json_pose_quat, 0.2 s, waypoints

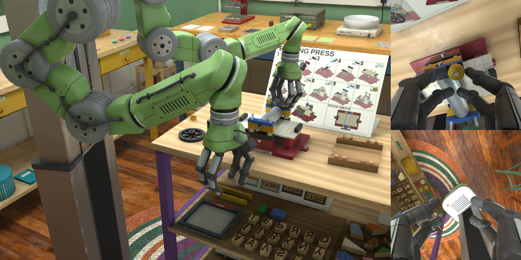R 342 -192 196, 0 0 -100, -65 -76 0, 48, tips 18 -32 146, 18 32 147, -18 32 146, -18 -32 147. L 445 441 135, -7 -9 -99, 78 -63 0, 27, tips 18 22 147, 18 -21 147, -18 -10 143, -18 9 143. Base. Camera 479 -991 715, -22 87 -43, 97 22 -4
{"right": {"position": [0.342, -0.192, 0.196], "rotation": [0.001, 0.938, -0.348, 0.001], "gripper": 0.048, "thumb": [0.018, -0.032, 0.146], "index": [0.018, 0.032, 0.147], "middle": [-0.018, 0.032, 0.146], "ring": [-0.018, -0.032, 0.147]}, "left": {"position": [0.445, 0.441, 0.135], "rotation": [0.024, 0.901, 0.430, -0.053], "gripper": 0.027, "thumb": [0.018, 0.022, 0.147], "index": [0.018, -0.021, 0.147], "middle": [-0.018, -0.010, 0.143], "ring": [-0.018, 0.009, 0.143]}, "base": [0.000, 0.000, 0.000]}

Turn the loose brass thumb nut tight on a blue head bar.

{"right": {"rotation": [0.000, 0.936, -0.352, 0.002], "gripper": 0.047}, "left": {"position": [0.452, 0.438, 0.134], "rotation": [0.037, 0.770, 0.635, -0.045], "gripper": 0.037, "thumb": [0.018, 0.026, 0.147], "index": [0.018, -0.026, 0.147], "middle": [-0.018, -0.023, 0.146], "ring": [-0.018, 0.023, 0.146]}, "base": [0.000, 0.000, 0.001]}
